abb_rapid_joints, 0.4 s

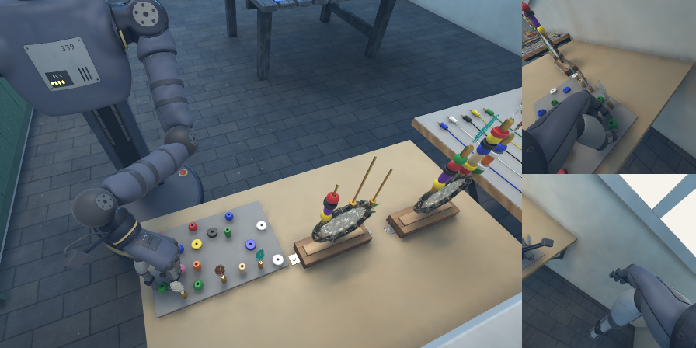R joints 99 51 -67 108 -107 95 -127, 540 -220 1034, 0 0 -100, 100 0 0, 96, tips 15 -12 123, 21 106 124, 4 106 125, -13 107 122, -28 104 102. L joints 45 0 -41 78 -12 -101 100, 652 69 747, 30 -16 -94, -46 -89 0, 9, tips 15 -30 124, 15 -63 125, 6 -44 73, -10 -41 65, -21 -39 58. Torso joints 549. Base. Camera 907 179 1362, -57 27 -77, 41 91 2
T_ROB_R: MoveAbsJ [98.7,51.1,-67.4,108.3,-106.5,95.2,-127.1], vmax, fine, tool0;
T_ROB_R: g_MoveTo 96.0;
T_ROB_R: Set_thumb [14.9,-12.1,123.1];
T_ROB_R: Set_index [21.1,105.7,124.2];
T_ROB_R: Set_middle [4.0,106.3,125.3];
T_ROB_R: Set_ring [-12.5,106.7,121.6];
T_ROB_R: Set_little [-28.2,104.4,102.2];
T_ROB_L: MoveAbsJ [44.6,-0.4,-40.7,78.0,-12.2,-101.0,100.2], vmax, fine, tool0;
T_ROB_L: g_MoveTo 8.8;
T_ROB_L: Set_thumb [15.1,-29.5,123.9];
T_ROB_L: Set_index [15.2,-63.0,125.1];
T_ROB_L: Set_middle [6.5,-43.7,72.7];
T_ROB_L: Set_ring [-9.6,-40.8,64.7];
T_ROB_L: Set_little [-21.2,-38.9,58.5];
Set_torso [549.1];
Set_base [0.0,0.0,0.0];

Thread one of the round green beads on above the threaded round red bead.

T_ROB_R: Set_thumb [14.9,-12.0,123.1];
T_ROB_L: MoveAbsJ [46.0,3.6,-37.2,88.1,-10.1,-108.4,94.1], vmax, fine, tool0;
T_ROB_L: g_MoveTo 0.0;
T_ROB_L: Set_thumb [16.1,-38.2,121.7];
T_ROB_L: Set_index [16.2,-55.3,123.0];
T_ROB_L: Set_middle [6.5,-43.7,68.5];
T_ROB_L: Set_ring [-9.5,-40.7,60.4];
T_ROB_L: Set_little [-20.1,-39.9,54.0];
Set_base [-0.1,0.0,0.0];
